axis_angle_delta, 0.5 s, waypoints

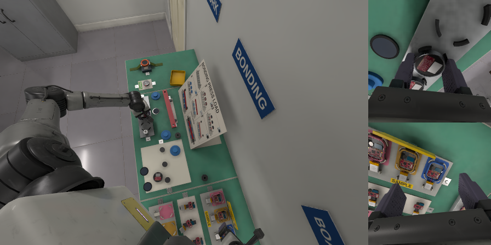R 160 -264 117, 18 -6 -98, -7 -100 5, 94. L 320 470 30, 0 2 -100, -96 28 1, 51. Base. Head 41 69. Camera 202 37 845, 27 24 -93, 65 -76 0

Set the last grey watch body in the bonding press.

right position: 0.0 0.0 0.0
left position: 0.0 0.0 0.4; rotation: 0.94 -0.14 -0.31 0.1; gripper: 6.6
base: 0.0 0.0 0.0
